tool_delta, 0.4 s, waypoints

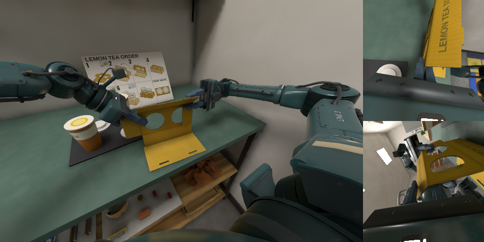R 29 192 377, -77 -2 -64, 3 100 -7, 32. L -129 238 326, 61 73 29, 41 2 -91, 3. Base. Head -32 36. Camera 358, 0 59 81, 100 0 0

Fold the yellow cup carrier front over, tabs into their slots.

R497509501497499491468 L502500499500501500498 B500500500 E501500
